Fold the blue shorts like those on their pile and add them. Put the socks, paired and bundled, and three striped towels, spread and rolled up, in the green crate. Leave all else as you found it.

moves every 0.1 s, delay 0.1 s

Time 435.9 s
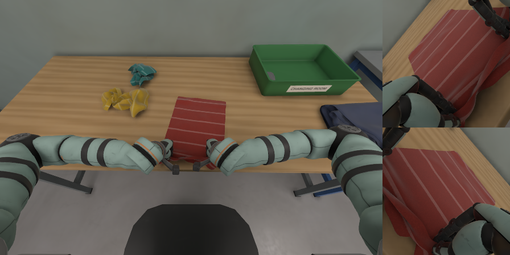C557 R516630304498599489494511599000t514534605i519543606m504543605e593581292 L478630304500599489481490402000t514467605i518457606m504460605e398582287 E500548

hold
R501500499501500500500i497484493 L499500499501501500500i498516493m500507496
R501500499502500500500t500514494i498492497m499500499 L499501498502501500500t500486493i499508496m500500498
R500500498503500499500t499496499i499508500m499512501 L499501498503500501500t499504498i500492500m500486500
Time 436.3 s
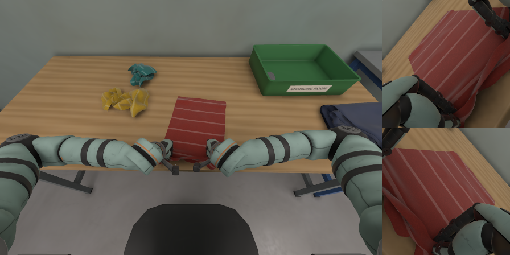C557 R516630304498599490494510599000t514534605i519543606m504543605e593581292 L478630304500599490480490402000t514467605i518457606m503460605e398583286 E500548

R500500497503500499500t499483500i500518500m500519501 L499500498503500501500t499517500i500482500m500478501
R501500497502500499500t499480499i499520499m500518500 L500500497503500500500t498520500i499480499m501482501
R500500497502500499500m500513500 L500499497503500500500m500486500
R500499497503500500500t500492500i500507500m500506500 L500499497502500500500t500508500
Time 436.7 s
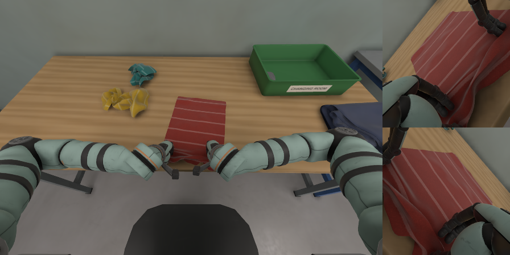C557 R516630303499600494495506600028t513519605i518560606m503560605e592583291 L477630303500600495480495402028t513481605i518440605m503442605e398584285 E500548

R500499496503500500500t500498500i500502500 L500499496502500500500t500502500i500498500m500496500
R500499495503500499500 L500499495503500500500
R499499494i500499500 L500500494
R499499493502500500500 L499500493502500500500i500501500
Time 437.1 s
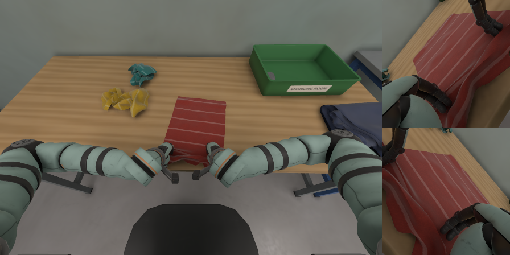C557 R516631302500600498495502600037t513515604i518564606m503564605e592584290 L477631302500600498480498402037t513485604i517435605m503436605e398586284 E500548

R500499493 L499499493
R500499495 L500499495
hold
hold
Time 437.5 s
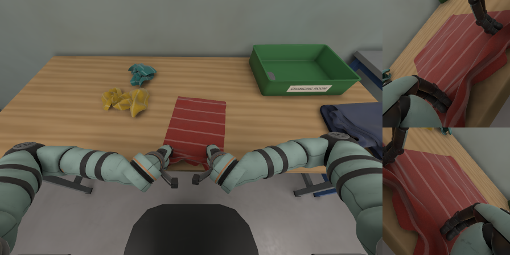C557 R516631300500600500495500600036t513515604i518563606m503564605e591586290 L477631300500600500480500402036t513485604i517436605m503436605e398587283 E500548

hold
hold
R500495499499501500500 L500495499499500500500m500500501
R501492499498501500500 L500492500498500500500
R501489501497500500500 L500489501497500500500
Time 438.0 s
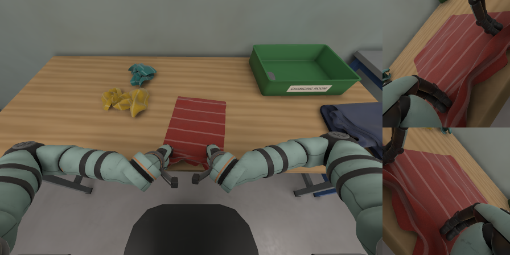C557 R516630300500600499495501600036t513515604i518563606m503564605e591586290 L477630300500600499480499402036t513485604i517436605m503436605e398587283 E500548

R501486501496500500500 L499486502496500501500
R502485501497500500500 L499485504497500501500m500500499
R503486502497500499500 L499486505497500501500
R504486504 L498486506
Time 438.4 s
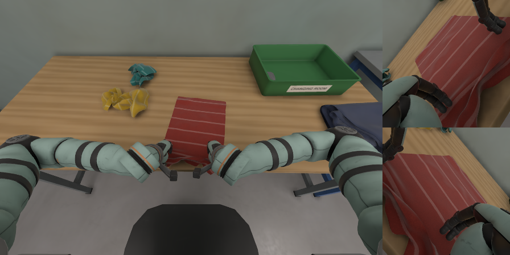C557 R517625301500600494495506600036t513515604i518563606m503564605e592582292 L476624301499600494480494402036t513485604i517436605m503436605e398583286 E500548

R504487505499500500500 L497487507499499500500
R505489505 L496489508
R506490506499500500500 L496490509499500500500
R506490507 L495490510
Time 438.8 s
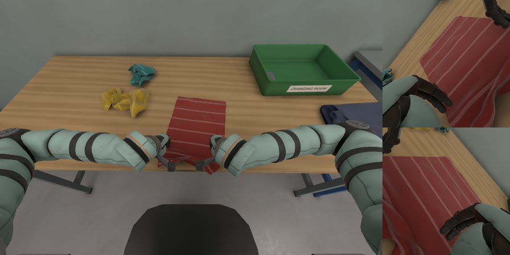C557 R519620303500600492495508600036t513515604i518563606m503564605e594578293 L475620305499600492481492402036t513485604i517436605m503436605e397578288 E500548

R506491507 L495491510
R507492508 L495492510
R507493508499500500500 L494493511499500500500
R507494508 L494494511
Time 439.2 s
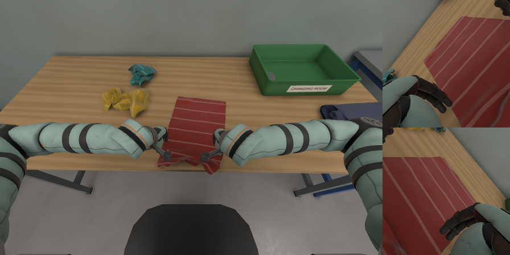C557 R522617307500600491495509599036t513515604i518563606m503564605e597574293 L473616310499600491481491402036t513485604i517436605m503436605e394574288 E500548

R507494508 L494495510
R506496506 L495495508
R504497504500500500500 L497496506500500501500
hold
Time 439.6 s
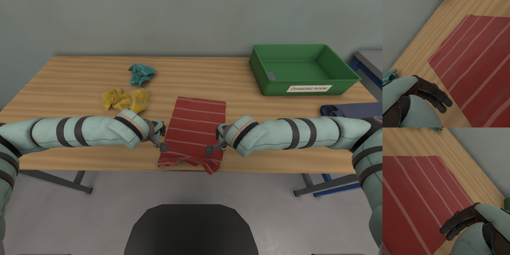C557 R525615310500599490495510599036t513515604i518563606m503564605e600572291 L470615314498599490481490402036t513485604i517436605m503436605e392571287 E500548

L500499500500500500500
hold
hold
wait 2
B496500500
